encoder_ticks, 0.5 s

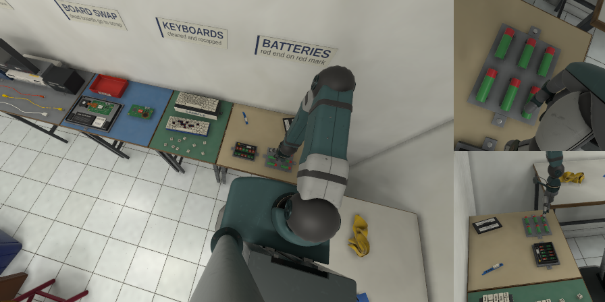R joints 0 72 118 -16 109, 419 27 116, 28 57 -77, -20 -75 -63, 25, tips 15 19 124, 15 75 125, 6 43 74. Torso joints 971. Camera -5 187 1077, 36 9 -93, 25 -97 0
2048,2869,3391,1861,3292,25,15,19,124,15,75,125,6,43,74,971

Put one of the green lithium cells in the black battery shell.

2187,2891,3257,2185,3711,26,15,18,124,15,75,125,6,43,74,971
